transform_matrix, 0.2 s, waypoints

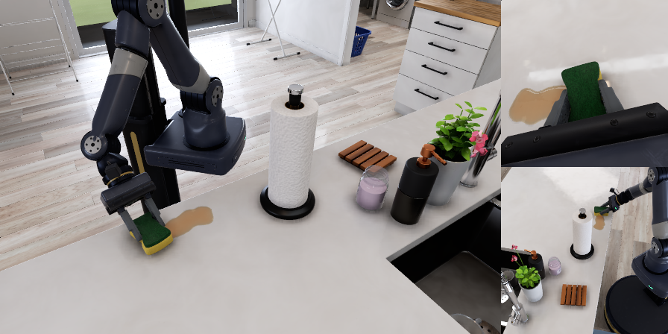R 101 -492 27, 64 -44 -62, -56 -83 1, 46. Camera 459 -976 626, -19 77 -61, 97 24 -1
matrix: 0.518 -0.564 0.643 0.101 -0.349 -0.826 -0.444 -0.492 0.781 0.006 -0.624 0.027; gripper: 0.046

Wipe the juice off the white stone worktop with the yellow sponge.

matrix: 0.515 -0.572 0.639 0.100 -0.354 -0.821 -0.449 -0.492 0.781 0.005 -0.624 0.023; gripper: 0.044
